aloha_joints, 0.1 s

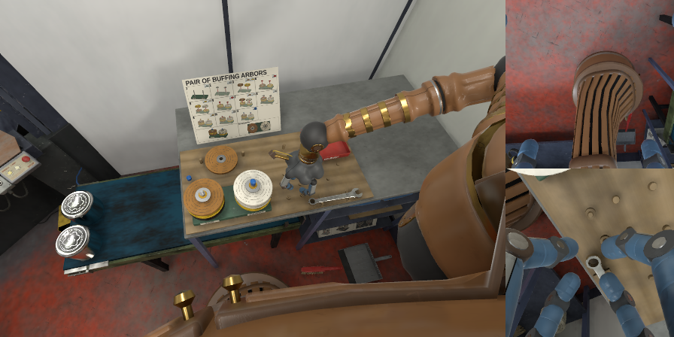R joints 63 86 -133 127 -123 59 -27, 439 -300 167, 0 0 -100, 19 -98 0, 39, tips 0 -30 179, 30 0 179, 0 29 179, -29 0 179. L joints 43 72 94 128 107 98 -135, -33 667 360, 0 0 -100, 82 58 0, 195, tips 0 110 179, 110 0 179, 0 -110 179, -110 0 179. Torso joints 642. Base. Head -17 60. Camera 98 -19 989, 47 -15 -87, -29 -96 0
[0.749, 1.256, 1.644, 2.235, 1.864, 1.708, -2.362, 1.00, 0.000, 0.110, 0.179, 0.110, 0.000, 0.179, 0.000, -0.110, 0.179, -0.110, 0.000, 0.179, 1.106, 1.495, -2.325, 2.210, -2.148, 1.037, -0.464, 0.20, 0.000, -0.030, 0.179, 0.030, 0.000, 0.179, 0.000, 0.029, 0.179, -0.029, 0.000, 0.179, 0.642, 0.000, 0.000, 0.000, -0.298, 1.050]

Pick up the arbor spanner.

[0.749, 1.258, 1.641, 2.237, 1.861, 1.710, -2.363, 1.00, 0.000, 0.110, 0.179, 0.110, 0.000, 0.179, 0.000, -0.110, 0.179, -0.110, 0.000, 0.179, 1.170, 1.489, -2.410, 2.177, -2.206, 0.966, -0.765, 0.20, 0.000, -0.030, 0.179, 0.030, 0.000, 0.179, 0.000, 0.029, 0.178, -0.029, 0.000, 0.178, 0.640, 0.000, 0.000, 0.000, -0.298, 1.050]
